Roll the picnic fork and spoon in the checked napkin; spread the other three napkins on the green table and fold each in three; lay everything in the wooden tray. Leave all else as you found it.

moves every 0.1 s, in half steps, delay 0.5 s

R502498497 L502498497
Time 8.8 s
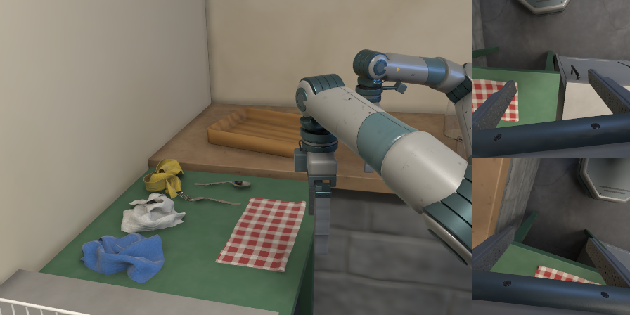C523 R586637558500600500493500400128e663592584 L536625450500600500493500400128e571574374

hold
L502496497
Re498498503 L501492498e498496503
R501498498 L501486498e498490503
L501482498e498484503
Re497492508 L502480497e498482503
Re498492509 L502478497e499480502
R501500498e497490510 L502474497e499476502
Re499488512 L504468498e498472503
Re498486513 L504464498e498468503
Re496486515 L501462498e498466503
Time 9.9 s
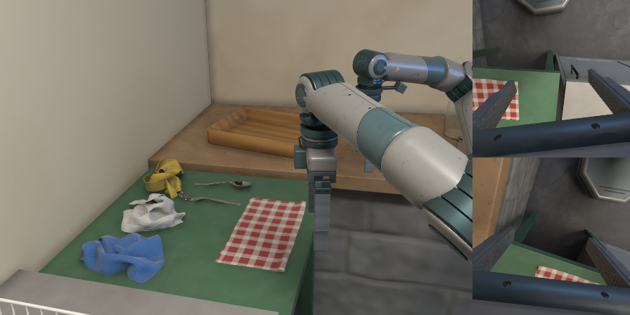C523 R586637558500600500493500400128e663591585 L536622450500600500493500400128e571571374

Re496484515 L501460498e498462503
Re496484515 L501456498e498458503
R502498497e495482516 L502452497e498456503
Re495482516 L502450497e498452503
Re494480518 L502448497e498450503
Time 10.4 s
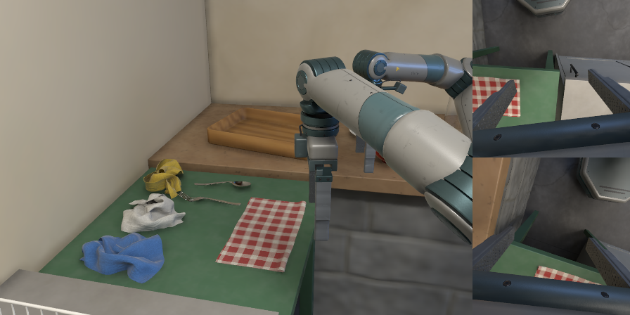C523 R586637558500600500493500400128e663589587 L536616450500600500493500400128e571565374

Re494480518 L502446497e498448503
Re494482518 L502444497e498448503
Re494482518 L502442497e498448503
Re492482517 L501442498e499448504
Re492482517 L501440498e498448506
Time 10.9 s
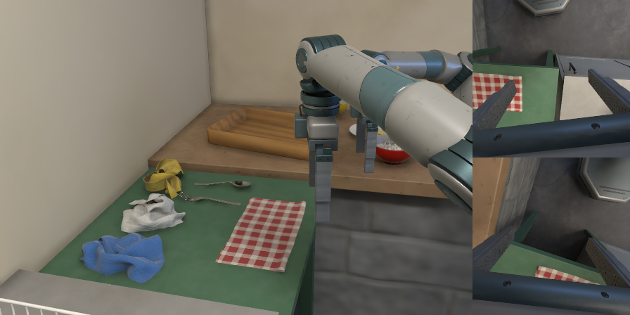C523 R586637558500600500493500400128e663585591 L536606450500600500493500400128e571555374

Re492484517 L502440497e498448506
Re494484515 L502438497e499448504
Re494486515 L502440497e499448504
Re492484514 L504442498e499448504
Re492486514 L504444498e498448506
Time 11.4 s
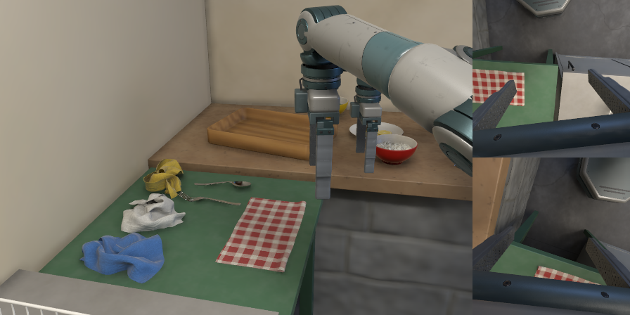C523 R586637558500600500493500400128e662581594 L536594450500600500493500400128e571544374

Re492486514 L501444498e496448505
Re492486514 L501442498e496448505
Re493486512 L501442498e498446503
Re493486512 L502442497e498446503
Re494486511 L502444497e498446503
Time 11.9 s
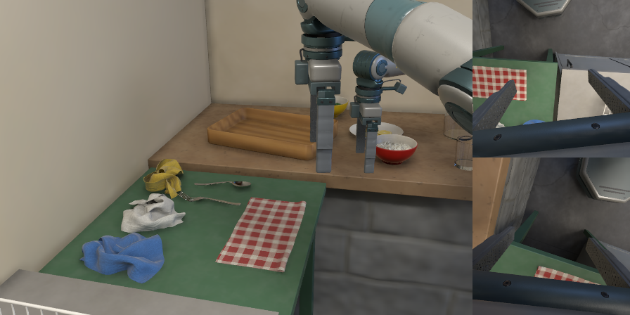C523 R586637558500600500493500400128e661578597 L536583450500600500492500400128e571535374

Re493486510 L502446497e498446503
Re494482508 L502448497e498448503
Re495478506 L502450497e498448503
Re496472505 L502452497e496450502
R501496498e496468505 L502454497e496452502
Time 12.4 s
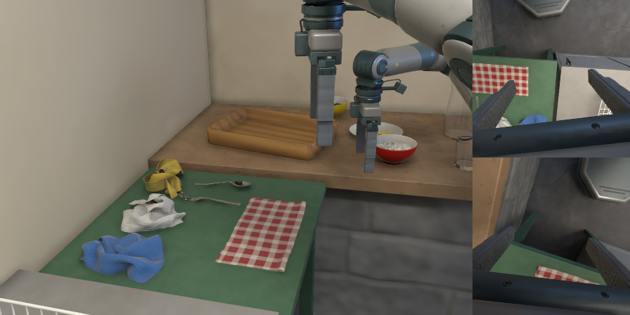C523 R586637558500600500492500400128e659575599 L536572450500600500492500400128e571523375

Re498470503 L502458497e496456502
Re496472502 L502460497e498462503
Re496476502 L502464497e498468503
R504496498e496480502 L504466498e498472503
Re496484502 L504470498e498476503
